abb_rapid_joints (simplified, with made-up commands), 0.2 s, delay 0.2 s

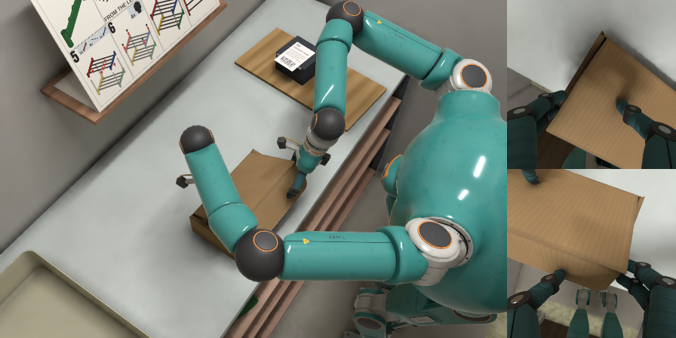R joints 126 36 -81 116 -92 82 10, 393 53 135, 25 6 -97, 15 -99 -2, 76, tips 0 -46 145, 12 51 147, -12 43 147. L joints 117 60 -87 83 -69 97 -26, 521 202 133, -25 6 -97, 28 -95 -13, 77, tips 0 45 145, 12 -43 147, -12 -55 147. Torso joints 408. Base. Camera 229 743 1195, 21 -53 -82, -93 -37 0
T_ROB_R: MoveAbsJ [126.0,36.2,-81.4,116.3,-91.8,81.5,9.9], v10, fine, tool0;
T_ROB_R: g_MoveTo 76.1;
T_ROB_R: Set_thumb [0.0,-45.8,145.2];
T_ROB_R: Set_index [11.5,51.4,146.6];
T_ROB_R: Set_middle [-11.5,43.5,146.6];
T_ROB_L: MoveAbsJ [116.6,59.7,-86.6,82.8,-68.8,97.0,-25.5], v10, fine, tool0;
T_ROB_L: g_MoveTo 76.6;
T_ROB_L: Set_thumb [0.0,44.7,145.4];
T_ROB_L: Set_index [11.5,-43.1,146.6];
T_ROB_L: Set_middle [-11.5,-54.9,146.8];
Set_torso [408.3];
Set_base [0.0,0.0,0.0];

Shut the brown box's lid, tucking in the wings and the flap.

T_ROB_R: MoveAbsJ [129.4,29.0,-85.7,110.8,-93.3,88.3,22.9], v150, fine, tool0;
T_ROB_R: g_MoveTo 78.2;
T_ROB_R: Set_thumb [0.0,-47.8,145.2];
T_ROB_R: Set_index [11.5,49.4,146.6];
T_ROB_R: Set_middle [-11.5,46.3,146.6];
T_ROB_L: MoveAbsJ [116.8,58.9,-87.0,82.4,-68.8,97.7,-25.2], v20, fine, tool0;
T_ROB_L: g_MoveTo 79.9;
T_ROB_L: Set_thumb [0.0,47.7,145.4];
T_ROB_L: Set_index [11.5,-46.1,146.7];
T_ROB_L: Set_middle [-11.5,-51.7,146.8];
